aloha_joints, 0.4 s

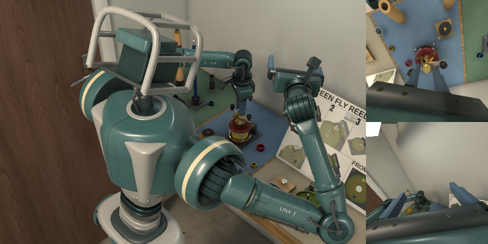R joints 51 48 -3 137 -106 67 31, 410 -154 555, 72 69 -7, 68 -72 -14, 110. L joints 76 28 -83 76 -101 89 -162, 539 149 147, -2 0 -100, 49 87 -1, 31. Torso joints 461. Base. Camera -534 -838 1336, 48 59 -65, 75 -66 -4
[1.334, 0.488, -1.444, 1.327, -1.762, 1.545, -2.820, 0.28, 0.887, 0.844, -0.049, 2.397, -1.843, 1.174, 0.547, 1.00, 0.461, 0.000, 0.000, 0.000]

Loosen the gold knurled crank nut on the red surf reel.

[1.319, 0.485, -1.452, 1.318, -1.772, 1.526, -2.824, 0.28, 0.887, 0.844, -0.049, 2.397, -1.843, 1.174, 0.547, 1.00, 0.461, 0.000, 0.000, 0.000]
